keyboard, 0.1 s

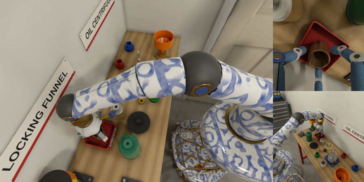R -199 605 162, 0 100 0, -17 0 -98, 62, tips 0 -39 147, 34 19 147, -34 20 147. Base. Camera 665, -5 86 50, 100 6 0

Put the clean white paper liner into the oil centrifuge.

> d2 r9 w2 e1
